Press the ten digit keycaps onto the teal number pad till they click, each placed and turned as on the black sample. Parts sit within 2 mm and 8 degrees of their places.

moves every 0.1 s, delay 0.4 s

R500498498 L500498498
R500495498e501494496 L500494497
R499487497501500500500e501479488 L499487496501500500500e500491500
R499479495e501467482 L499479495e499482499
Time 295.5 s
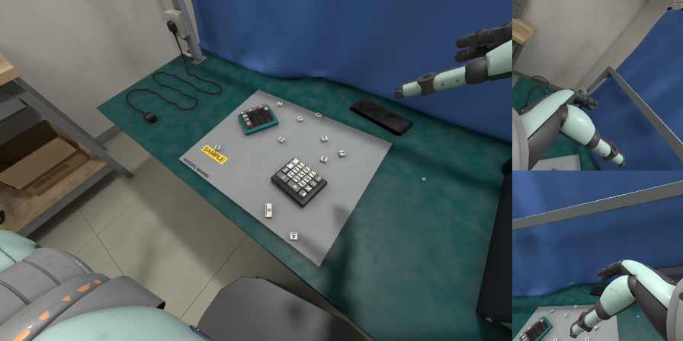C557 R542533299454556569582497558081t513490603i518589604m503590605e612530246 L457501345572509569569483430080t513510603i518411604m503411605e378525281

R499473495e500464480 L499473495e500474497
R498472496500500499500e496490498 L500472496e501471497
R498476499e485538527 L501476499500500500500e500471495
R501479502e472564537 L501478502e499470493
R504481502e465558528 L501480502e499470493
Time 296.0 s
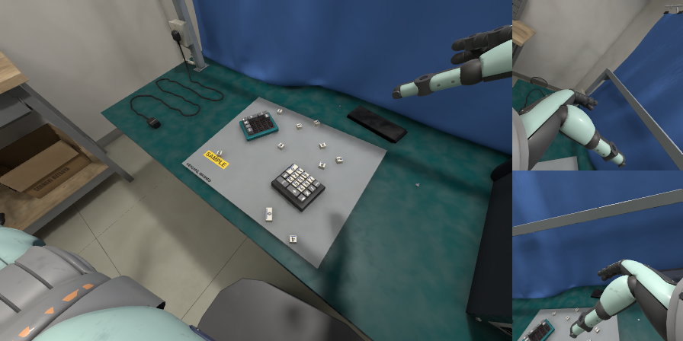C555 R543533302454555570582496557081t513490603i518589604m503590605e614527244 L458501347572508569569484429080t513510603i518411604m503411605e380528284

R503482501e462542517 L501480500e500470493
R501485500500501501500e462533509 L501483499e500472494
R501491499e468526503 L501490499499500500500e499477495
R501498499 L501498500e500489498
hold
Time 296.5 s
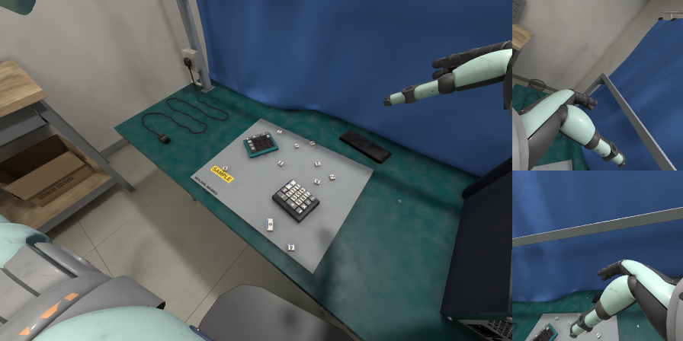C552 R547535309454556569582496557081t513490603i518589604m503590605e607555259 L462503355573508568568483429080t513510603i518411604m503411605e383526289

hold
hold
hold
B500501498
B499505489
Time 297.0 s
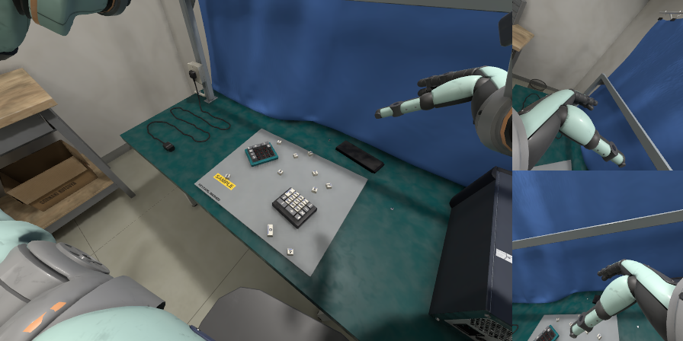C550 R549540314454556569582497557081t513490603i518589604m503590605e597574266 L465508361573508568568483429080t513510603i518411604m503411605e385526292

B499510477
B499516465
L498499500 B499521454
B498526444
B498530436
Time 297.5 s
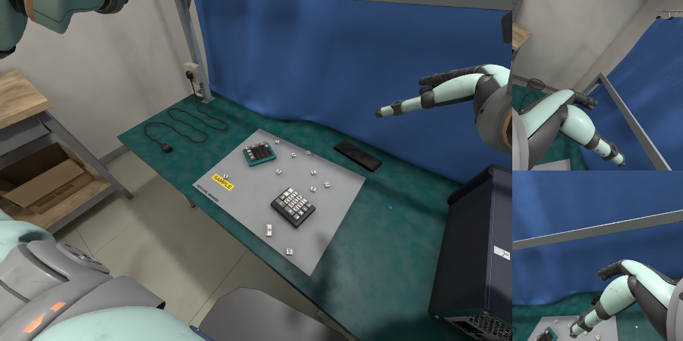C550 R549540313455556570582496557081t513490603i518589604m503590605e596573267 L464507360573509568568483429080t513510603i518411604m503411605e384526290

B498532430
B499533427
B499534425
B499533426
B498532430
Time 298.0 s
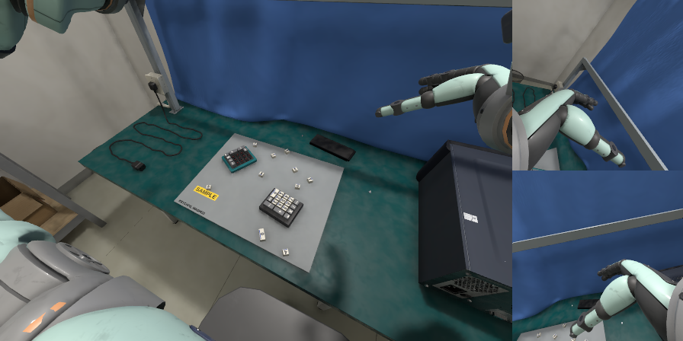C551 R549540313455556570582497557081t513490603i518589604m503590605e597573266 L464508360573509568568483429080t513510603i518411604m503411605e384526291

B498530436
B498526443
B499522451
B499517462
B499511475
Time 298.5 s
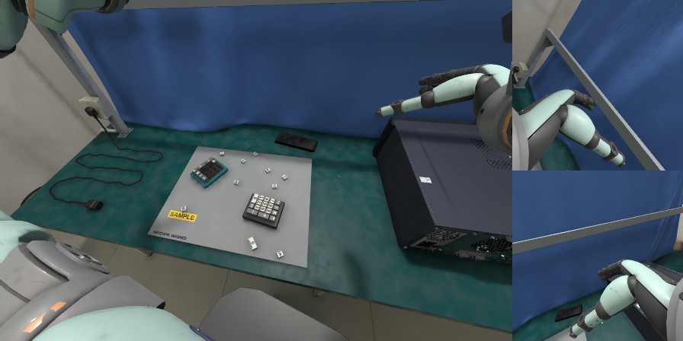C551 R549540313455556569582497557081t513490603i518589604m503590605e597573265 L465508360573509568568483429080t513510603i518411604m503411605e385526291

B499506487
hold
hold
hold
hold
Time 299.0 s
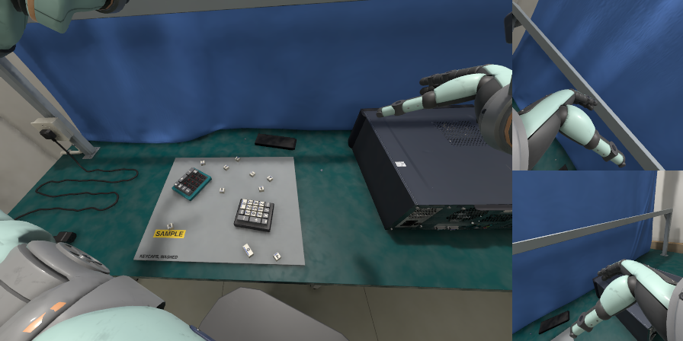C551 R549540313455556569582496557081t513490603i518589604m503590605e598573265 L465508360573509568568483429080t513510603i518411604m503411605e385525290

hold
Lm500501500
Li498500500m500516499
Li497500500m500537488
Li496500500m501548468
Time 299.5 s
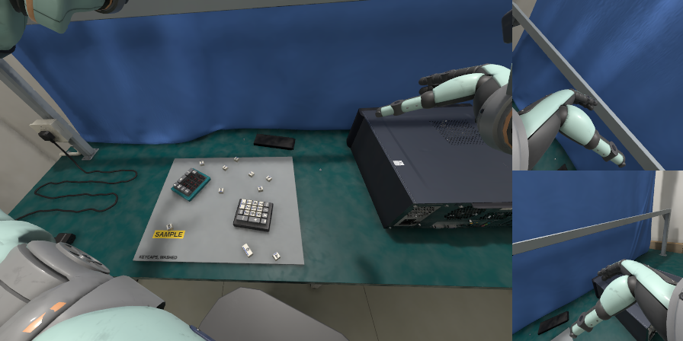C551 R549540313455556570582496557081t513490603i518589604m503590605e597573266 L464507360573509568568483429080t513510603i518411604m503411605e384526291

Lm502537463
Li498500500m502518471
Lm501505487
Lm500502494
Lm500500496
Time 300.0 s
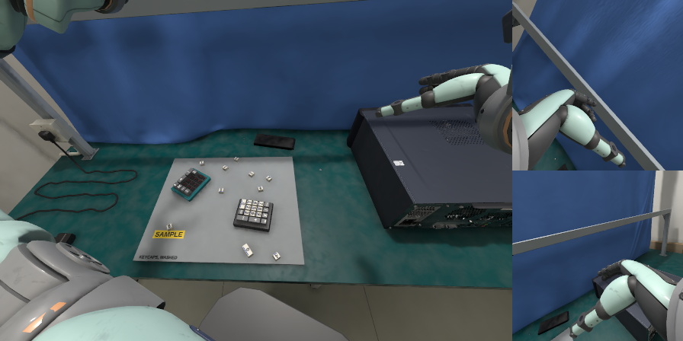C551 R549540313455556570582496557081t513490603i518589604m503590605e597573266 L464508360573509568568483429065t513510603i515411604m504454586e385526291

L501499498
L502504498498501499500
L503511499494503498500
L504519500490506497500
L506527499486508495500
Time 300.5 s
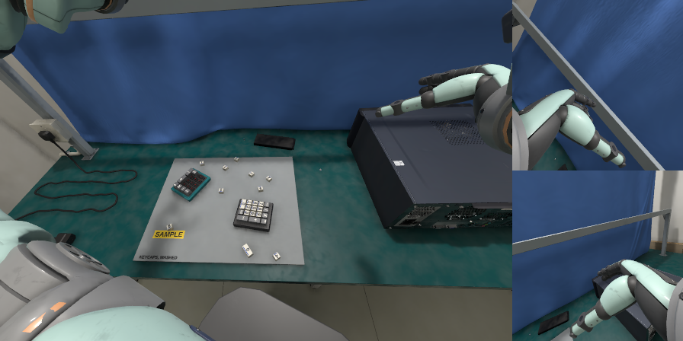C551 R549540313455556570582496557081t513490603i518589604m503590605e597573265 L464508360573509568568483429060t513511603i513411604m505464564e385526291

L508534496483509492500
L511538493479511489500
L514541489476513486500e494520500
L516541483474514482500e493524498
L516538478471515479500e494528498
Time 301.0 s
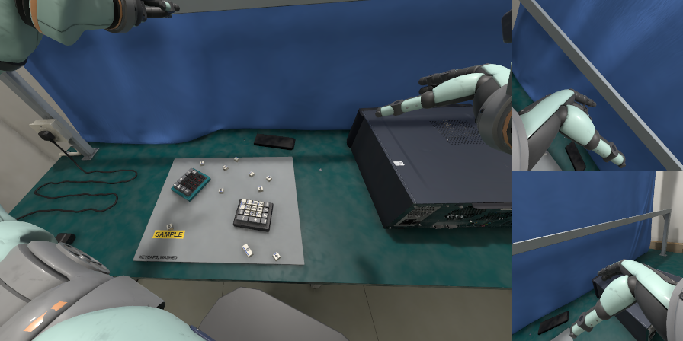C551 R549540313455556570582496557081t513490603i518589604m503590605e597573266 L467517360579514560561469427061t513511603i513411604m505463563e383530292

L517533475469515474500e494530496
L517525474467513470500e495533496
L514516474465511466500e496536494
L509507478464508462500e496538490
L503500485462504459500e497538487
